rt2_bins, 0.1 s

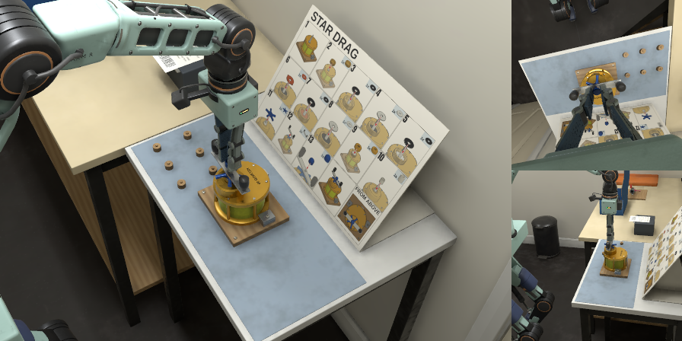R 552 -3 957, 0 0 -100, 2 100 0, 17. Base. Camera 116 -679 1857, 38 52 -76, 81 -58 1

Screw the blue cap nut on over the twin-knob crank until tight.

0 128 128 125 128 128 128 255 128 128 128
